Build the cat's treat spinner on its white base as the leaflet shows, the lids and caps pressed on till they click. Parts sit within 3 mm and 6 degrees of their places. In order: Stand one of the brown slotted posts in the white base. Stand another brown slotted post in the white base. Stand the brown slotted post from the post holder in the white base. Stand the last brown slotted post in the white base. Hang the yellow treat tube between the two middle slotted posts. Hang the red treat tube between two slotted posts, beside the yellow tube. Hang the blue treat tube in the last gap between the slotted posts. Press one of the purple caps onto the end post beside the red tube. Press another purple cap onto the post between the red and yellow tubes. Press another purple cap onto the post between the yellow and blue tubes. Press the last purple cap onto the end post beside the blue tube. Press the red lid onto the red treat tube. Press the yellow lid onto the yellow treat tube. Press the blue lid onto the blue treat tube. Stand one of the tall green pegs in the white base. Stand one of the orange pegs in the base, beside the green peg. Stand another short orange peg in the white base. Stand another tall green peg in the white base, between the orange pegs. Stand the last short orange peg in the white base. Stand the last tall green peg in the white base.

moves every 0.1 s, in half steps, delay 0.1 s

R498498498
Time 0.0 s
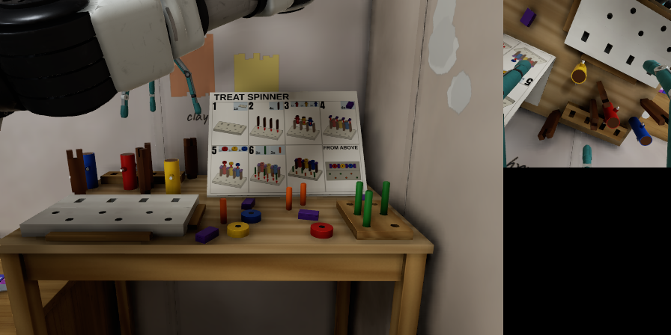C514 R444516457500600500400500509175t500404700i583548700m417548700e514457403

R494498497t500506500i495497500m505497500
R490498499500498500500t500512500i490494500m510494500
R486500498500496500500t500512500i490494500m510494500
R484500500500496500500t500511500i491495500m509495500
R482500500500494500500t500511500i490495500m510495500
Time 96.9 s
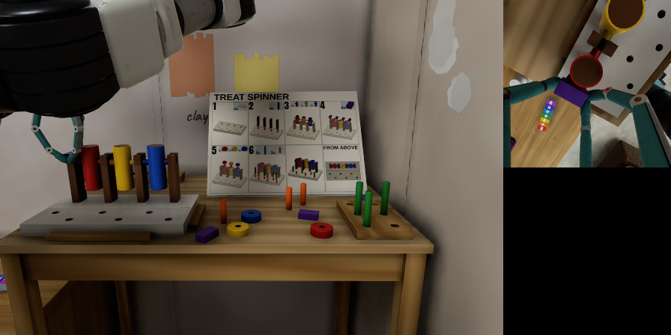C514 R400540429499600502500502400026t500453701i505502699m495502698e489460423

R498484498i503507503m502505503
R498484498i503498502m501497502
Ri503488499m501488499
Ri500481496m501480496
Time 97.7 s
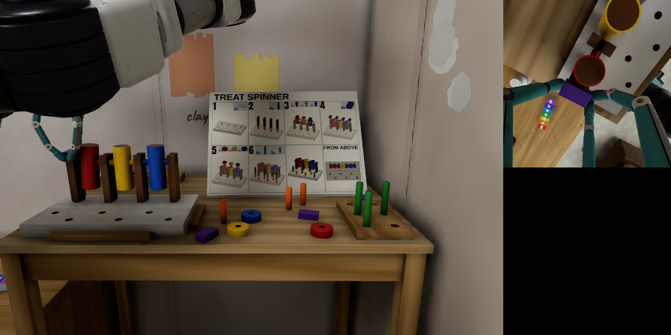C514 R400538429499600501500501400028t500457701i507507701m495507701e489459422

Ri500489498m494488496
R498498500m496484496
Ri502489499m499482497
Ri504489499m502480497
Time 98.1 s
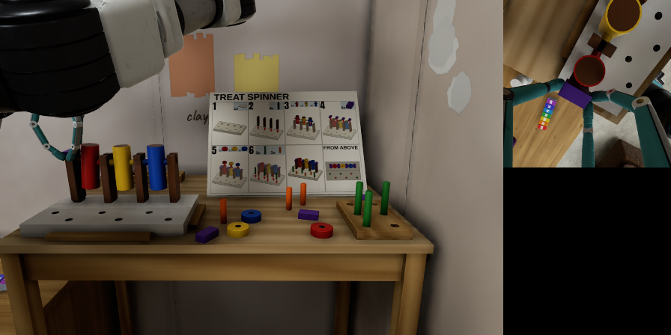C514 R400538430499600502500502400029t500456701i505507700m492506699e489459422

hold
hold
Rt500491500i502498499m500499500
Rt500476500i502496499m499498500
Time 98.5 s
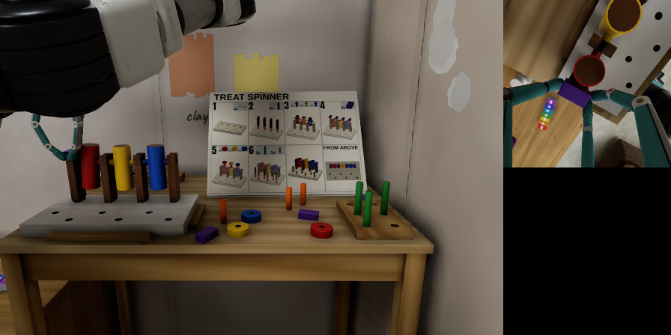C514 R400538430499600501500501400029t500454701i507505700m493505700e489460422

Rt500476499i503496498m498498499
Rt500477498i501499500m498500500
Rt500497499i500501500m500501500
Rt500505500i499502501
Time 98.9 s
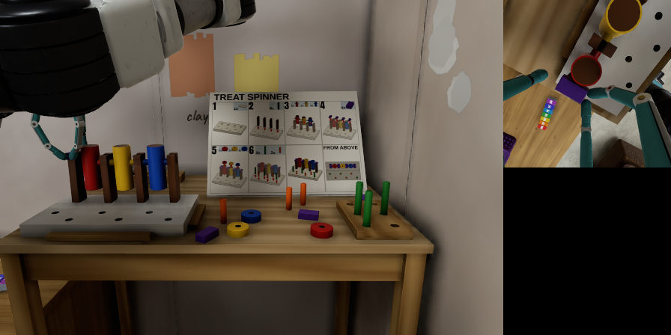C514 R400538430499600502500502400048t500427700i509502699m492503699e489459422

Rt500509500
Rt500505500
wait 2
R497498494
R497492492
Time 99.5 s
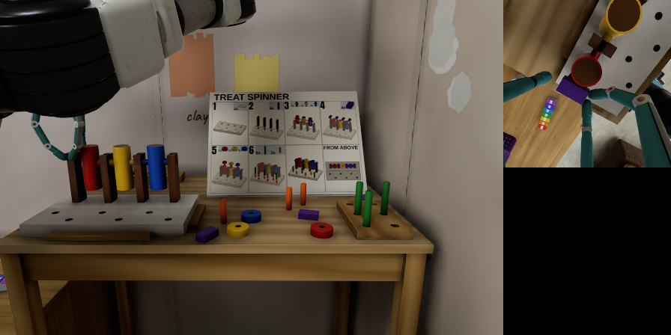C514 R400538430499600502500502400042t500435700i508504699m492504699e489459422

R497468492
R497440494
R499422496t500502500
R498422498t500503500
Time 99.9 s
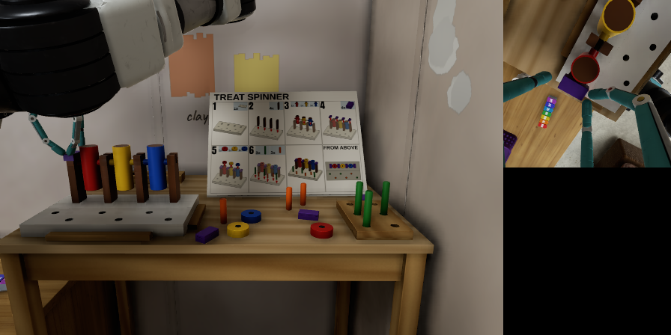C514 R400532429499600502500502400042t500436700i508504699m492504699e489456421

R498444498t500503500
Rt500502500
hold
Rt500501500
